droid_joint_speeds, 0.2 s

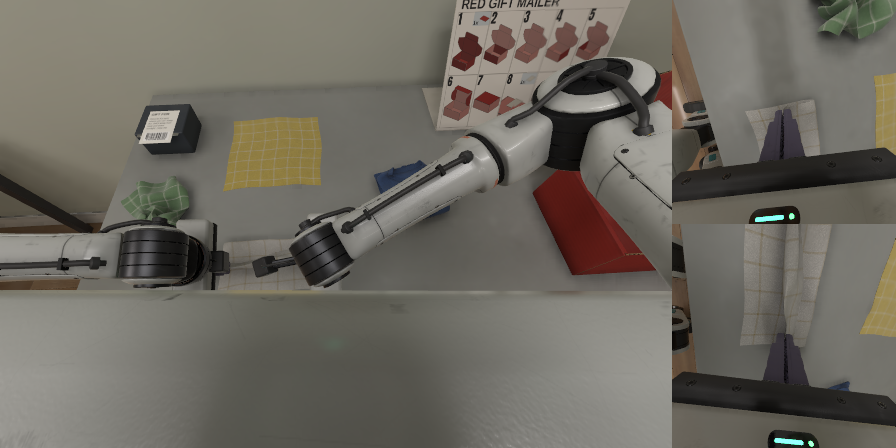R joints 80 4 -116 114 50 -80 27, 342 21 32, 35 2 -93, 93 5 36, 2. L joints 59 58 -99 138 36 -85 1, 315 234 33, 27 12 -96, 96 6 28, 2. Torso joints 396. Base. Head 0 62. Camera 134 0 566, 47 0 -88, 0 -100 0

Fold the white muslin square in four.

[-0.09, -0.03, -0.11, 0.04, -0.20, -0.03, 0.15, 1.00, -0.13, -0.03, -0.10, 0.01, -0.24, -0.01, 0.10, 1.00, 0.000, 0.000, 0.000, 0.00, 0.00, 0.00]
